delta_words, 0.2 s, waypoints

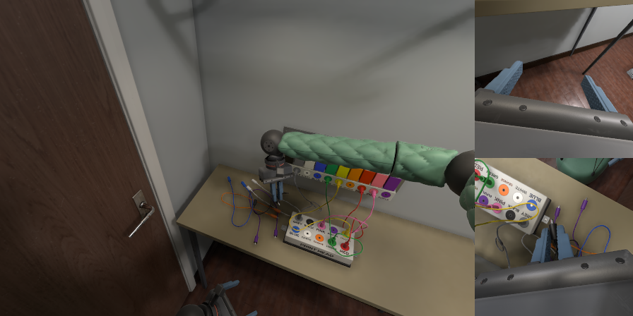R 145 649 538, 11 92 -37, -96 0 -29, 13. L 21 860 272, 74 50 45, 52 0 -85, 100. Base. Camera 1673, 0 65 76, 100 0 0

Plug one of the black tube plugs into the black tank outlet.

R left 27 up 53 near 1 cw 14 close 13 L right 0 B500500500
